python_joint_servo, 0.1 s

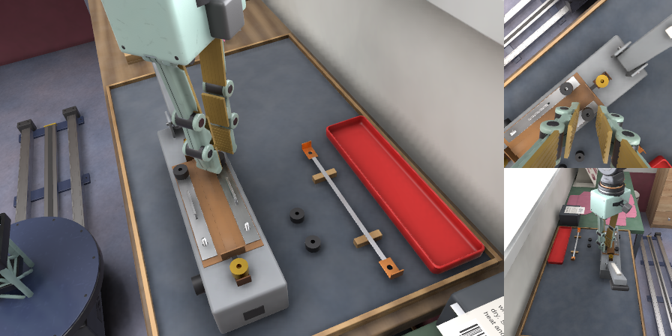R joints 34 41 114 0 25 -167, 608 -390 889, 0 0 -100, 73 68 0, 28. Torso joints 150. Camera 562 -781 1245, 16 67 -72, 94 -34 -11
arm.servo_j([0.595, 0.721, 1.993, 0.007, 0.430, -2.922])
arm.gripper.move(0.028)
torso.move(0.150)

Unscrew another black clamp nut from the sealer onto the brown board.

arm.servo_j([0.595, 0.721, 1.994, 0.009, 0.429, -2.688])
